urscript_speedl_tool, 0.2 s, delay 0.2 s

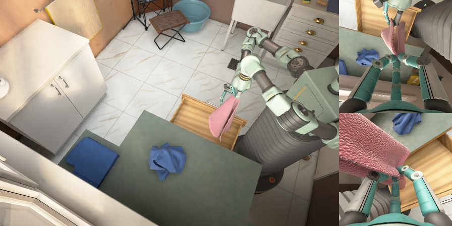R 355 1152 703, -42 62 -66, -12 68 72, 1, tips 0 -8 148, 9 5 148, -7 4 148. L 357 924 637, 0 100 0, 96 0 29, 1, tips 0 15 146, 3 -2 148, -6 0 147. Base. Camera 2183, 0 87 49, 100 0 0

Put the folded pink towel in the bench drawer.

speedl(in_tool([0.000, 0.000, 0.000, 0.00, 0.00, 0.00]), a=5) # right
rq_move(169) # right
set_thumb([0.000, 0.000, 0.000]) # right
set_index([0.000, 0.000, 0.000]) # right
set_middle([0.000, 0.000, 0.000]) # right
speedl(in_tool([0.000, 0.000, 0.000, 0.00, 0.00, 0.00]), a=5) # left
rq_move(179) # left
set_thumb([0.000, 0.000, 0.000]) # left
set_index([0.000, 0.000, 0.000]) # left
set_middle([0.000, 0.000, 0.000]) # left
set_base([0.000, 0.000, 0.00])
